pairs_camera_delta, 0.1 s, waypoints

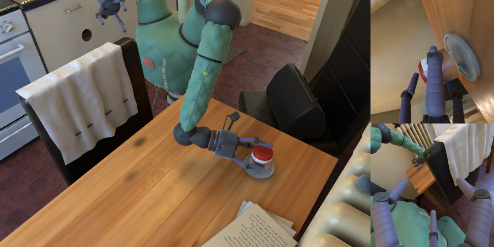R -261 -393 1152, 41 80 -44, -89 25 -37, 102. L 236 93 890, 96 26 -2, -17 67 72, 72. Camera 757, -1 -71 -71

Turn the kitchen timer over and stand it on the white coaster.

R: position x=+0 y=+0 z=+0 rotation rx=-0.1 ry=+0.0 rz=+0.0 grip=+1 | L: position x=-1 y=+7 z=+6 rotation rx=+0.0 ry=+0.1 rz=-0.5 grip=-4
